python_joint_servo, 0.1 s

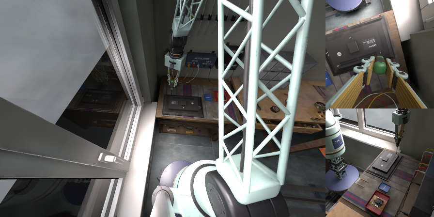R joints -16 38 112 0 29 -139, 712 196 249, 0 0 -100, 42 91 0, 31. Torso joints 211. Camera 49 217 882, 54 5 -84, 9 -100 0
arm.servo_j([-0.280, 0.671, 1.958, 0.001, 0.510, -2.429])
arm.gripper.move(0.031)
torso.move(0.211)

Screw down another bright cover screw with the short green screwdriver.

arm.servo_j([-0.278, 0.675, 1.957, 0.002, 0.509, -2.789])
arm.gripper.move(0.000)
